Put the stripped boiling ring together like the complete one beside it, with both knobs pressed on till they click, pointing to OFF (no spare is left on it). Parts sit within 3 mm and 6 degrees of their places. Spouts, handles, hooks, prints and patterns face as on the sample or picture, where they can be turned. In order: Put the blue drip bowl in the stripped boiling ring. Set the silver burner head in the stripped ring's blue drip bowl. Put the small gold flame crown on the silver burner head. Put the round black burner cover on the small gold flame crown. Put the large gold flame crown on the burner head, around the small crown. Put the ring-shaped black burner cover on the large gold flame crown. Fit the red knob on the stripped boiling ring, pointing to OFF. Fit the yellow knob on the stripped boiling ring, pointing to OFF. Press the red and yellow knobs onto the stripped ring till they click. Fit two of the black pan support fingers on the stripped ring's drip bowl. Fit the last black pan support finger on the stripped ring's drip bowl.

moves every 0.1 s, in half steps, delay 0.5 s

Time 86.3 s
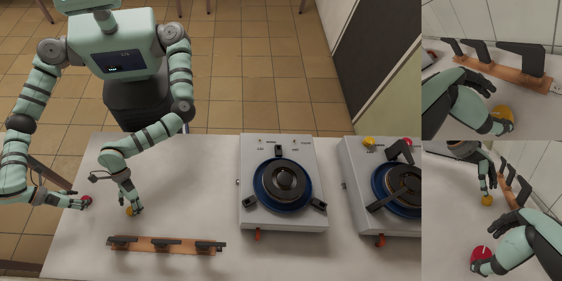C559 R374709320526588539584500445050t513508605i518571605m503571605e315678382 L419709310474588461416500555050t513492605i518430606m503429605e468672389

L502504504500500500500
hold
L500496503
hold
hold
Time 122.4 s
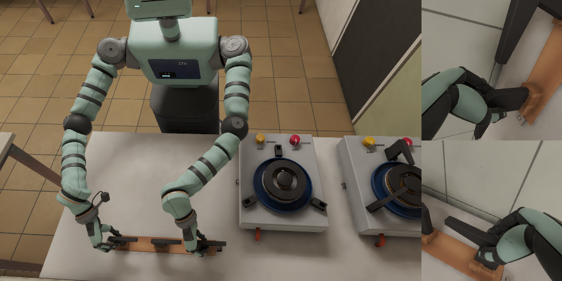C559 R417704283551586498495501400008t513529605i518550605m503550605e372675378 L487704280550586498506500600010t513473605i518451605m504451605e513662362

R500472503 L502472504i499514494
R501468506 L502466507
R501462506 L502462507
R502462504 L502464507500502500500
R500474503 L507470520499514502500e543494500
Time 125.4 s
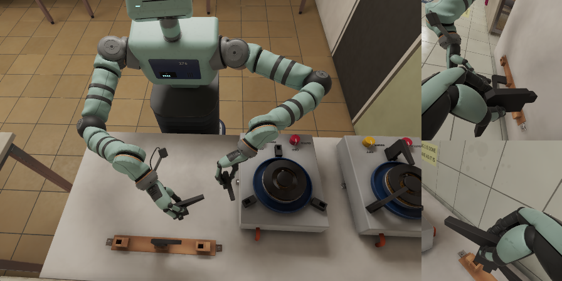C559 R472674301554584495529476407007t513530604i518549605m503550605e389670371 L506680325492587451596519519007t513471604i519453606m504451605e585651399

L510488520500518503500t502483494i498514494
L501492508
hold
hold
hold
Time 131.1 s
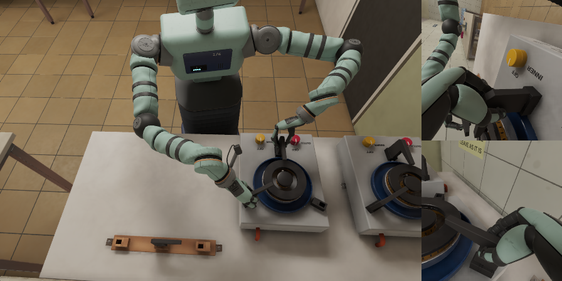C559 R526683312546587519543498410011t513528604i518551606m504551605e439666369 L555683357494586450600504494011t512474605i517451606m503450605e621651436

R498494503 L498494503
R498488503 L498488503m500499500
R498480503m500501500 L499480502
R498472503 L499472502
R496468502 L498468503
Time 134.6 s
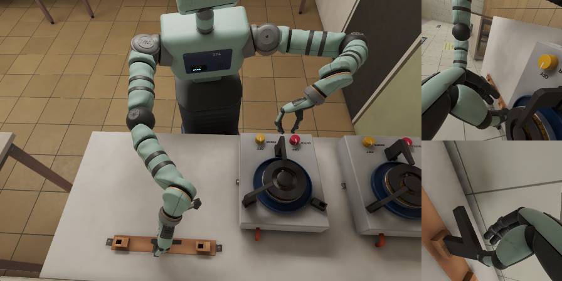C559 R453695281450587503495501400021t513523604i518556606m504556605e437655367 L555661357494586450600504494022t512478605i518444606m503444605e620642433

R498518506
hold
hold
hold
R496496505
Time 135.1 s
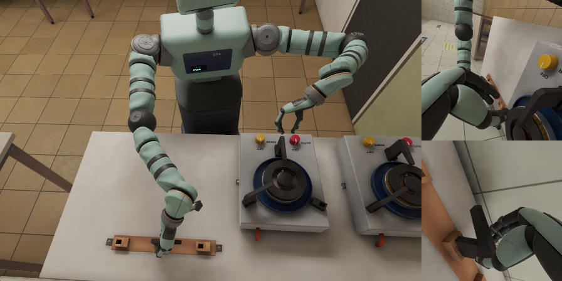C559 R454702281451587504494501400026t512520604i518559606m504559605e437659367 L555661357494586450600504494022t512478605i518444606m503444605e620642433

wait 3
Rt500505500i500494500m500496500
hold
Rt500505500i500494500m500496500
Rt500504500i500494500m500495500
Rt500504500i500494500
Rt500504500i500494499m500495500
Rt500504500i499499499m500495500
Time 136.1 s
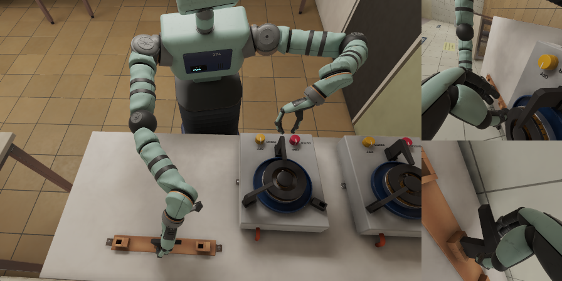C559 R454704281451587503495501400025t512520604i518558606m504559605e437660368 L555661357494586450600504494022t512478605i518444606m503444605e620642433

Rt500499500m500495500
Rm500495500
Rt501507498i500494499m500499499
Rt502516495i500491497m500498498
Rt502521493i499488496m500497498
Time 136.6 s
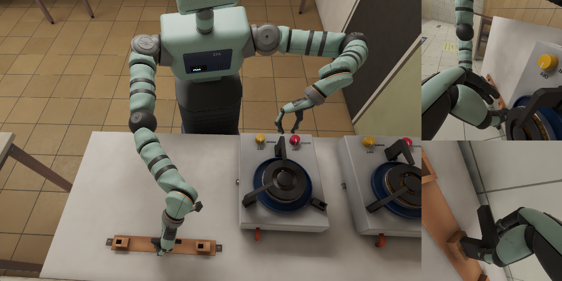C559 R454704281451587503495501400011t513527605i518549606m504552605e437660368 L555661357494586450600504494022t512478605i518444606m503444605e620642433

R498494506t502518493m500495497
R497486508t502517494
R496478505i500488495
R496470505i500487495
R498464506e504480498
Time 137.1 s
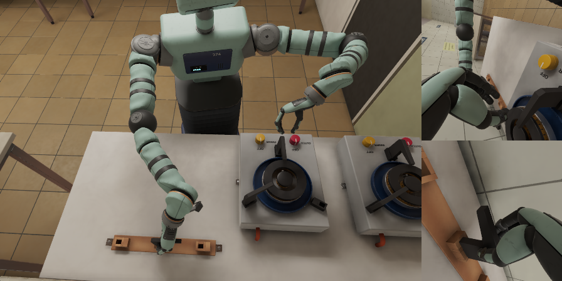C559 R454704281451587503495501400008t513528604i518548605m504549605e437660368 L555661357494586450600504494022t512478605i518444606m503444605e620642433

R499462507e504478498
R503464510500492500500
R508472516498480499500
R511476521496470499500
R513474523496464499500
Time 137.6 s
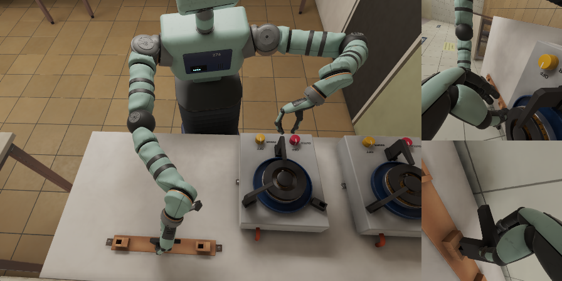C559 R453701281451587503495501400007t513529604i517548605m504549605e436659367 L555661357494586450600504494022t512478605i518444606m503444605e620642433

R514472524497462498500
R514472524497462498500
R516474522497462498500
R516474522497462498500
R516474522497462498500e463492509
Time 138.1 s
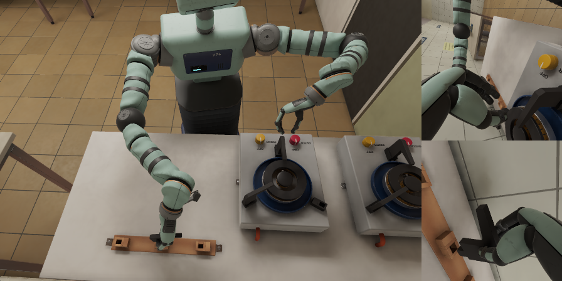C559 R455693284452587495508499400007t513529604i517548605m504549605e427656367 L555661357494586450600504494022t512478605i518444606m503444605e620642433

R514474521495462496500
R514472521496462495500
R513472523498462496500
R514472521497462498500
R514474521497462498500
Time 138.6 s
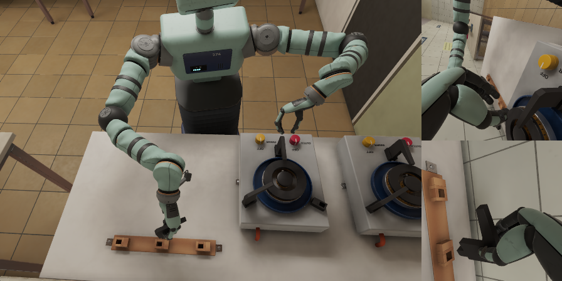C559 R460688288457588477540496408007t513529604i517548605m504549605e413656369 L555661357494586450600504494022t512478605i518444606m503444605e620642433

R514474521498462496500
R514474521498462496500
R514472521498462496500
R513472520498464496500
R515474519498464496500
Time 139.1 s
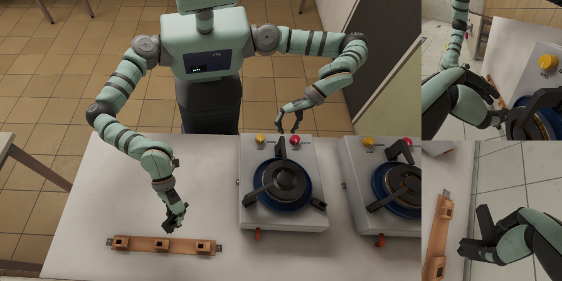C559 R465681293471587461570491429007t513529604i517548605m504549605e403654372 L555661357494586450600504494022t512478605i518444606m503444605e620642433

R515474519499462494500
R513474520501462496500
R513472520500462497500
R515472519498462496500
R515474519499462494500
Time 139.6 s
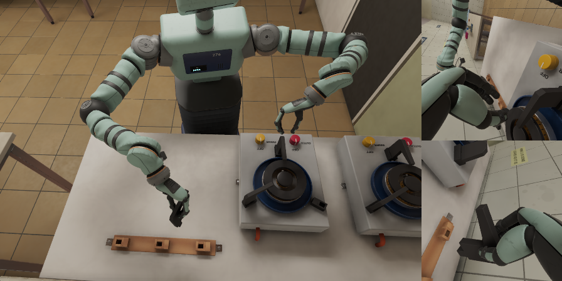C559 R470675298492587451592487462007t513529604i517548605m504549605e398654375 L555661357494586450600504494022t512478605i518444606m503444605e620643433

R514474518501462496500
R514474518501462496500
R514474518499464494500
R514474518499464494500t501516494i500487494m500496498
R514474518501462496500
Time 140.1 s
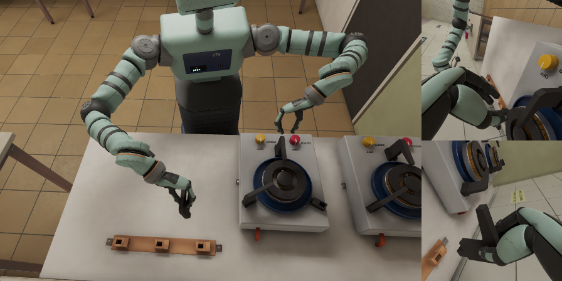C559 R475668303513586452599483497007t513529604i517548605m504549605e399655374 L555661357494586450600504494022t512478605i518444606m503444605e620643433

R514474518500462497500
R515476517500466497500
R512478514500472497500
R507482510500480497500
R502490507
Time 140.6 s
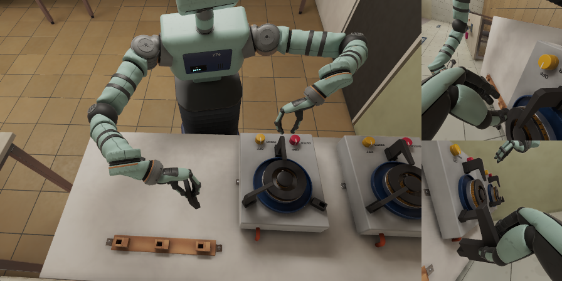C559 R480662308534585460592478532007t513529604i518548605m504549605e406655371 L555661357494586450600504494022t512478605i518444606m503444605e620643433

hold
hold
hold
hold
hold
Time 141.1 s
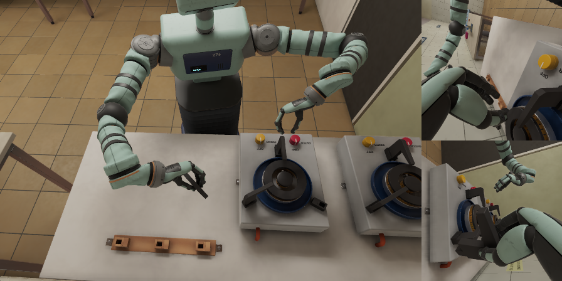C559 R484657311547584472578476558007t512528604i519547605m503549605e416650368 L555661357494586450600504494022t512478605i518444606m503444605e620642433

hold
R498498503 B502503504
Rt503517494 B507510516
B514521533
R513496500 B520530548
B524537558
B527541564
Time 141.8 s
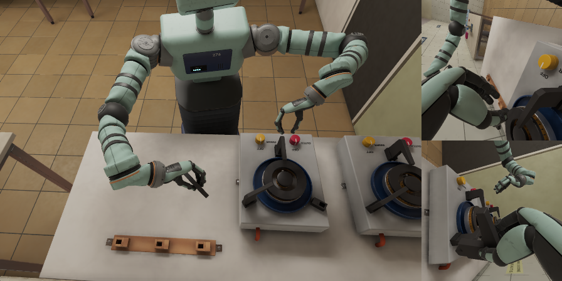C559 R484657311547584473578476558007t512528604i519547605m503549605e416650368 L555661357494586450600504494022t512478605i518444606m503444605e620642433

B527542565
B524538560
B520531549
B515522535
B508512519
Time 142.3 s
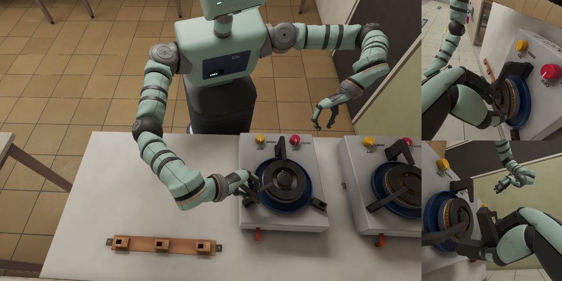C559 R528658305550584481567476570007t512528604i519547605m503549605e447650353 L590661362502586450599504511022t512478605i518444606m503444605e638643446

hold
hold
Rt504517494i498488495
hold
L508500503500500500500
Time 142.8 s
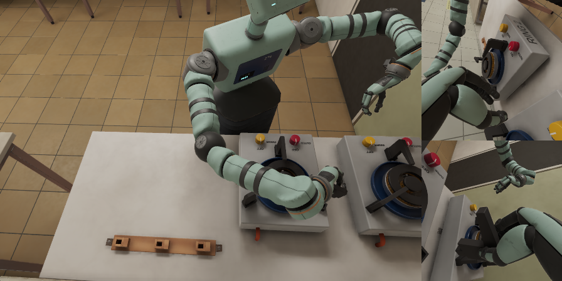C559 R578657308553584490553476581007t512528604i519547605m503549605e491650338 L628661376511586450596504529022t512478605i518444606m503444605e662642469

hold
hold
hold
R490514503503504500500
R490534503504508501500
